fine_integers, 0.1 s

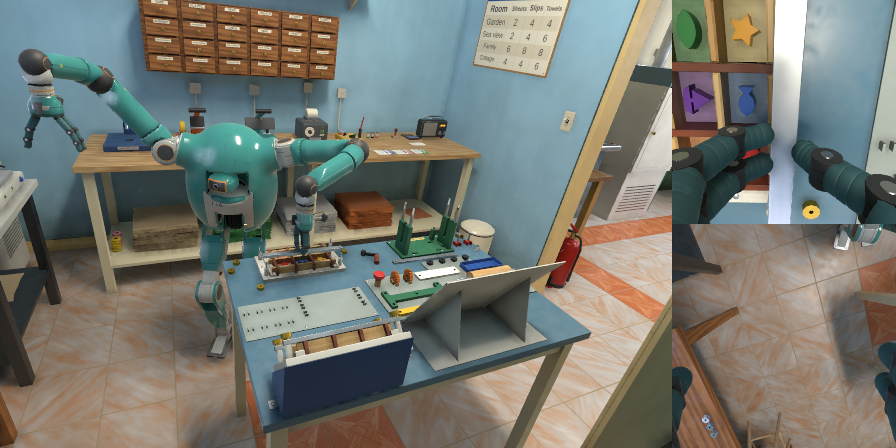R 372 -481 408, 0 0 -100, 0 100 0, 126, tips 0 -75 146, 12 74 147, -12 74 147. L 482 287 112, 0 -1 -100, 98 22 0, 12, tips 0 14 144, 12 -15 146, -12 -15 146. Base. Camera 1636 195 805, -88 15 -45, 13 99 9
37180,-48149,40772,-15,-31409,-1,12610,0,-7489,14558,1151,7364,14674,-1151,7364,14674,48159,28656,11188,19656,24474,-116,1161,0,1398,14401,1151,-1475,14555,-1152,-1471,14568,0,0,0

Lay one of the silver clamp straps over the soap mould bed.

37319,-48139,40768,-15,-31421,-15,12610,0,-7487,14560,1152,7360,14675,-1151,7360,14675,48265,28657,11166,19674,24489,-126,0,0,-1196,12998,1152,721,13527,-1152,729,13544,-607,-621,441
